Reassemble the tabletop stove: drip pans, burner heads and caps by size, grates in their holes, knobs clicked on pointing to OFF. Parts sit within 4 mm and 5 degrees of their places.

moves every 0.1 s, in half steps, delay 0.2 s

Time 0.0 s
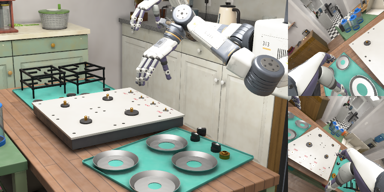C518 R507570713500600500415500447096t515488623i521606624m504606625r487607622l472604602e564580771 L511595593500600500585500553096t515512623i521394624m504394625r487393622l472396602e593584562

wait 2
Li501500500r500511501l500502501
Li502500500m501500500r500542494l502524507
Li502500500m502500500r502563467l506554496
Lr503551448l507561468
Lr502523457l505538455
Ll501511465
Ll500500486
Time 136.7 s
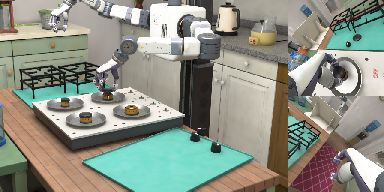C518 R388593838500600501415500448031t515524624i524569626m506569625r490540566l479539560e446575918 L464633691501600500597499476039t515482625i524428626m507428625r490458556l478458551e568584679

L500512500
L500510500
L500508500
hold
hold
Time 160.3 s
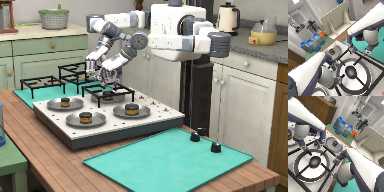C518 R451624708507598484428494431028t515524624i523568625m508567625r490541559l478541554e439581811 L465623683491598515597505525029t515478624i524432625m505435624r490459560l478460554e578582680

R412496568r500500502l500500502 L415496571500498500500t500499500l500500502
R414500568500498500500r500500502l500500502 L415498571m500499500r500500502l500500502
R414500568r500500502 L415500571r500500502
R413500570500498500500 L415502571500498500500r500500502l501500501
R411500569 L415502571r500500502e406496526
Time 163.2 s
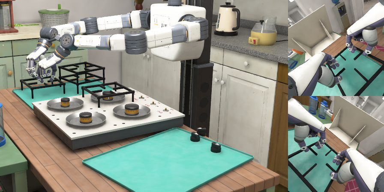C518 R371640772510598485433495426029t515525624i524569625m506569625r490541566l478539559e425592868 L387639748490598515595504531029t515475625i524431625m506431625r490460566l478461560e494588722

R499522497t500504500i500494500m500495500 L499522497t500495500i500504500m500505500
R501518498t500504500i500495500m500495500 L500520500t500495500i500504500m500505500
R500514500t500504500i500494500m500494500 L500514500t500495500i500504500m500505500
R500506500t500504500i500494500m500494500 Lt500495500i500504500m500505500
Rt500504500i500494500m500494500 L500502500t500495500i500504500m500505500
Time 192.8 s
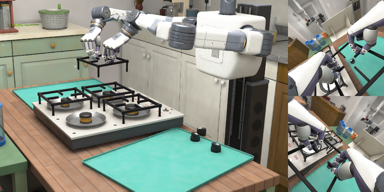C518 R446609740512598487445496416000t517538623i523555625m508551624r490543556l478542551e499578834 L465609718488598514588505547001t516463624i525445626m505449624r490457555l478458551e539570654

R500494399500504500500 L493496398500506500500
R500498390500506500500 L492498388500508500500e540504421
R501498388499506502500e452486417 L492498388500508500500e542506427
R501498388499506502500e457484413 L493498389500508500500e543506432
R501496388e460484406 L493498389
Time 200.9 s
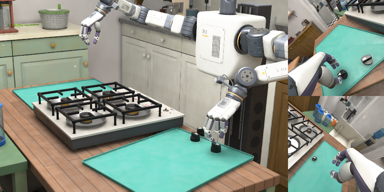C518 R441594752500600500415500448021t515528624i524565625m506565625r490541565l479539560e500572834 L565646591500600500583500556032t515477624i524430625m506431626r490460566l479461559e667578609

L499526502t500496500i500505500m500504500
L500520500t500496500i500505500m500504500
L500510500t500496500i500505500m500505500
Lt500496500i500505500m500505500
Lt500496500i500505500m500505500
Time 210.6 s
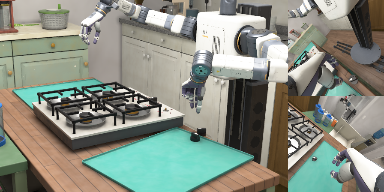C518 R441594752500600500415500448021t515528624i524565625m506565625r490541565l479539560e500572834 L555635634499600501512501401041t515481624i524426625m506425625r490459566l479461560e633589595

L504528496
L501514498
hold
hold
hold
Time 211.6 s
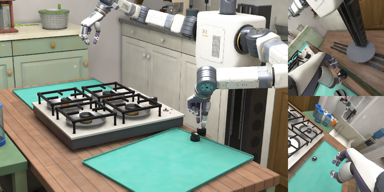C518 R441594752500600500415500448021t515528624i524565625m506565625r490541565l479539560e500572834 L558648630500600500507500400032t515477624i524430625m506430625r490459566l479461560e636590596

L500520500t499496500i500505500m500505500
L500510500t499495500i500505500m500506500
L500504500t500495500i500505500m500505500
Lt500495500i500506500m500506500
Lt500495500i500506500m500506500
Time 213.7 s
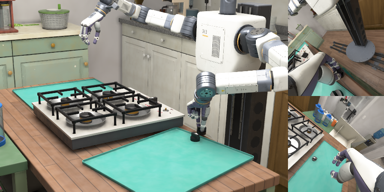C518 R441594752500600500415500448021t515528624i524565625m506565625r490541565l479539560e500572834 L558651630500600500507500400008t515467624i523444626m507443625r491460558l479461553e635591596

L468434524500488500500r499499499l500499499
L452440538500482500500e466486492
L439452550500474500500
L429464556500470500500t501482494m499508497r500498499l500499500
L423476560500470500500
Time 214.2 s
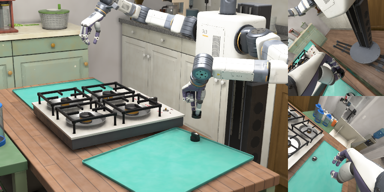C518 R441594752500600500415500448021t515528624i524565625m506565625r490541565l479539560e500572834 L552636636500600500515500401008t515467624i523444626m507443625r490458556l478459551e631588595

L423486560502470501500
L427494555502470501500
L440504548499474502500
L455514536499480502500e457500505
L474518520502488501500
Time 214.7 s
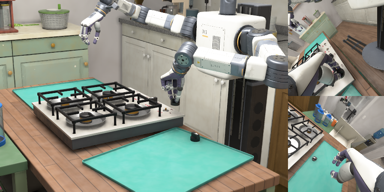C518 R440594752500600500415500448021t515528624i524565625m506565625r490541565l479539560e500572834 L532630651500600500542500409008t515467624i523444626m506443626r490457556l478458551e613589595

L489516508
L499512502499498502500
hold
L500500500
hold
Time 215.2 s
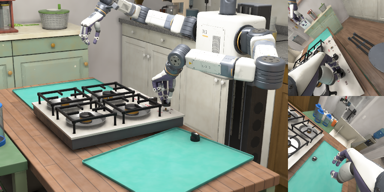C518 R441594752500600500415500448021t515528624i524565625m506565625r490541565l479539560e500572834 L525633657500600500551500414008t515467624i523444626m506443626r490457556l478458551e607590596

hold
L498502499503498499500
L497504496505494498500
L499506497
L500508500502498501500
L500510500
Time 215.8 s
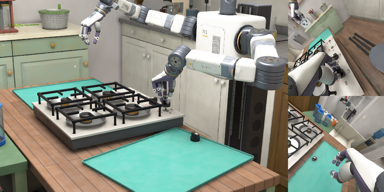C518 R441594752500600500415500448021t515528624i524565625m506565625r490541565l479539560e500572834 L525634656500600501553501415008t515467624i523444626m506443626r490457556l478458551e607590596

L500512500
L500512500
L500510500
L500510500
L500510500
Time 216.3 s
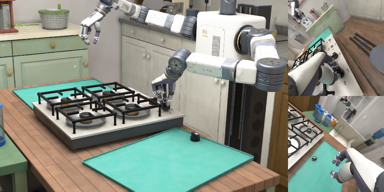C518 R441594752500600500415500448021t515528624i524565625m506565625r490541565l479539560e500572834 L525637656500600502554502416008t515467624i523444626m506443626r490457556l478458551e608591596

hold
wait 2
L498506499
L498510499
L500514500
L500520500
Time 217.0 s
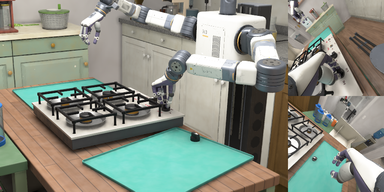C518 R441594752500600500415500448021t515528624i524565625m506565625r490541565l479539560e500572834 L525638656499600502554502416008t515467624i523444626m506443626r490457556l478458551e608592596

L500526500
L498532499
L498536499
L499538497
L498536499
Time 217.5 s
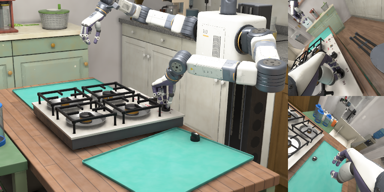C518 R441594753499600500415499448021t515528624i524565625m506565625r490541565l479539560e500572834 L525638656499600502554502416008t515467624i523445625m506444625r490457556l478458551e608592596

hold
hold
L498526499
L498516499
L498506499
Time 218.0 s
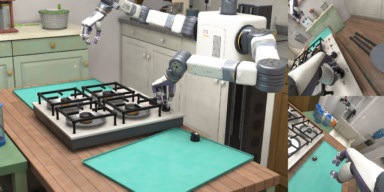C518 R441594753499600500415499448021t515528624i524565625m506565625r490541565l479539560e500572834 L525638656499600501554502416008t515467624i523445625m506444625r490457556l478458551e608592596

L498498499
L500494500
L500492500502500501500t502481494m499508496
hold
hold
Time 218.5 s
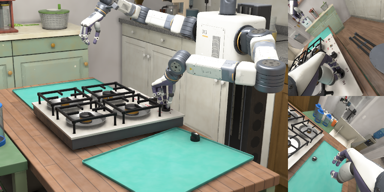C518 R440594752500600500415500448021t515528624i524565625m506565625r490541565l479539560e500572834 L525638656500600502554502416008t515467624i523444626m506444626r490457556l478458551e608592596

L500492500t502486496i499507498m500507497
L500490500t500495499i500502499m500502499
L500484500t500501500i500499500m500499500
L500476500t500503500i499497500m500497500
L500462500t500505499i500495499m500495499e496480498
L502458501t500508499i500489499m500489499r500502504l501502502e494478499
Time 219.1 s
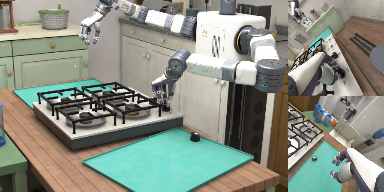C518 R440594752500600500415500448021t515528624i524565625m506565625r490541565l479539560e500572834 L525636656499600503554502416011t515469625i524442626m506442626r490457556l478458551e608592596

L500466500t500505500r500501503l501503503e496482498
L500478500i500494500m500495500r500502507l500502505
L500488500m501499500r500500504
Lr500500502l500500502
Lr500500502l501500502
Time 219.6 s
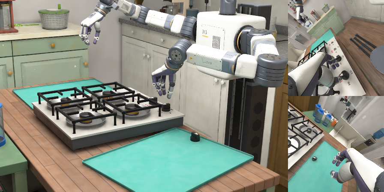C518 R440594752500600500415500448021t515528624i524565625m506565625r490541565l479539560e500572834 L525627656500600502554502416028t514475624i523432625m506432625r490459561l478461555e607588595

hold
Lr500500502
Lr500500502l500500502
L500502500t500499500
Lr500501501
Lr500501501
hold
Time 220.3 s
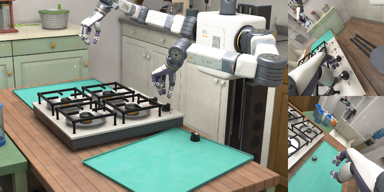C518 R441594752500600500415500448021t515528624i524565625m506565625r490541565l479539560e500572834 L525627656500600502554502416028t515475625i524432625m507432625r490459565l479461559e607587595

hold
B500497500
B500488500
B500475500
B500461500
L495500509 B500451500
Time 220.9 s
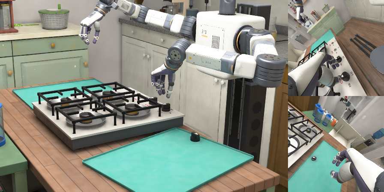C518 R439593754499600500415500448021t515528624i524565625m506565625r490541565l479539560e499572836 L524627658499600503554503416027t515474625i524432625m507432625r490460566l479461559e606587597

B500444500
B500440500
B501438500
B501441500
B500446499
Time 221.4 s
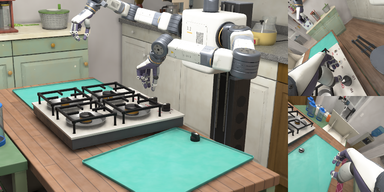C518 R424594780500600500415500448021t515528624i524565625m506565625r490541565l479539560e485572859 L508627684500600503554502416027t515474625i524432625m507432625r490460566l479461559e592588620

B500454499
B500464500
B500476500
B500489500
hold
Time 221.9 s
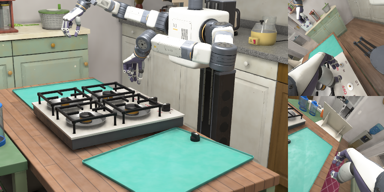C518 R410594803500600500415500448021t515528624i524565625m506565625r490541565l479539560e470572882 L494627707500600502553502415027t515474625i524432625m507432625r490460566l479461559e577587644

hold
hold
hold
hold
L501492498500498500500t500507500i500494500m500494500 B500500500
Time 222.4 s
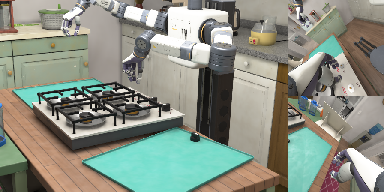C518 R410594803500600500415500448021t515528624i524565625m506565625r490541565l479539560e469572885 L494627707500600503553502415027t515474625i524432625m507432625r490460566l479461559e576587646

L507484490500496500500
L516482472500488500500
L527484455500478500500
L539490437500468500500
L550496422500462500500
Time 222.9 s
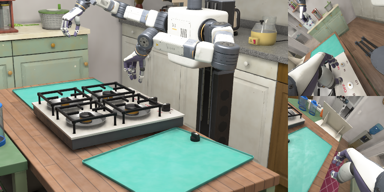C518 R410594803500600500415500448021t515528624i524565625m506565625r490541565l479539560e469572885 L496624703500600502559502419040t514481625i524426625m507426625r490460566l479461559e579586645

L555500414498458499500
L555502409498458499500
L554500411498458499500
L553500413498456499500
L556500412500456500500
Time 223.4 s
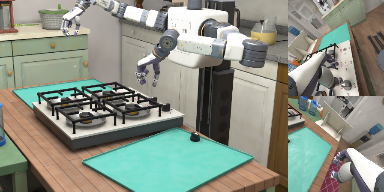C518 R410594803500600500415500448021t515528624i524565625m506565625r490541565l479539560e469572885 L510624681499600502584502446040t515481625i524426625m507426625r490460566l479461559e605584646

L557500410500456500500
L554500411498456499500
L554502411499458497500
L554504411499458497500
L554506411498456499500
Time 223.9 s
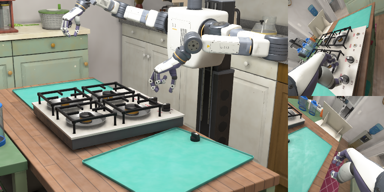C518 R410594803500600500415500448021t515528624i524565625m506565625r490541565l479539560e469572885 L524624657499600501599501484040t515481625i524426625m507426625r490460566l479461559e628580654

L556510412498456499500e542496528
L555514414500458500500e533500523
L553522413500458500500
L551530416498458499500
L547544425499462497500
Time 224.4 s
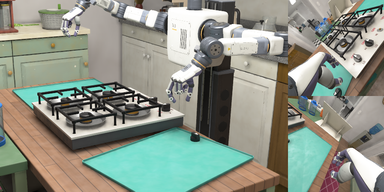C518 R410594803500600500415500448021t515528624i524565625m506565625r490541565l479539560e469572884 L539626633499600501597501524040t515481625i524426625m507426625r490460566l479461559e640578662

L541552433498468499500
L528556454498478499500
L516556472500486500500
L506542488
L502526496
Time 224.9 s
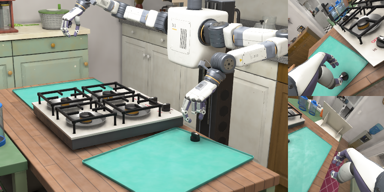C518 R410594803500600500415500448021t515528624i524565625m506565625r490541565l479539560e469572885 L550639616500600500586500551040t515481625i524426625m507426625r490460566l479461559e643576664

L502512501
hold
L500500500
hold
Re501490503 Lt500494500i500504500m500505500e497488501
L498510499
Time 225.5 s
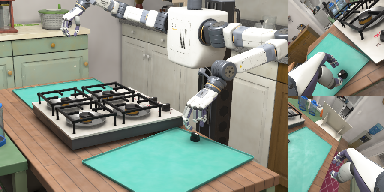C518 R410594803500600500415500448021t515528624i524565625m506565625r490541565l479539560e469572885 L550644615500600500585500552040t515481625i524426625m507426625r490460566l479461559e642576664

L499520497t500494500i500504500m500505500
L499530497t500495500i500504500m500505500
L499532497t500495500i500504500m500505500
L499528497t500495500i500504500m500505500
L500520500t500495500i500504500m500505500
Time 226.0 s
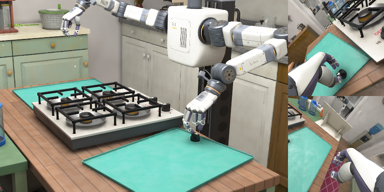C518 R410594803500600500415500448021t515528624i524565625m506565625r490541565l479539560e469571885 L550648615500600500585500552028t515474625i524431625m507432625r490460566l479461559e641575663

L502512501t500495500i500504500m500505500
Lt500495500i500504500m500505500
L500500500t500495500i500504500m500505500
Lt500495500i500504500m500501500
Lt500500499i500505500
